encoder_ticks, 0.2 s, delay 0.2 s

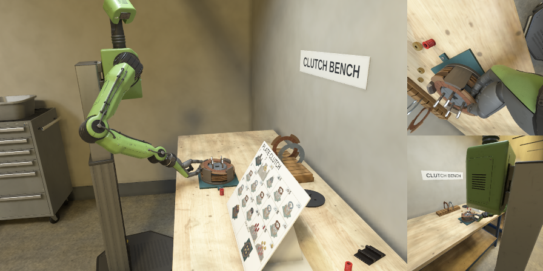R joints -46 39 110 -6 -150, 333 -315 80, 98 21 6, 6 -1 -100, 10, tips 16 33 125, 24 59 125, 6 56 124, -10 43 57. Torso joints 856. Base. Camera -6 -1532 646, 27 91 -32, 95 -30 -5
1529,2490,3300,1985,341,10,16,33,125,24,59,125,6,56,124,-10,43,57,856,0,0,2048

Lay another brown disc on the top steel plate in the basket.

1472,2543,3316,2013,384,13,15,33,125,24,61,125,6,61,125,-10,41,65,855,0,0,2048
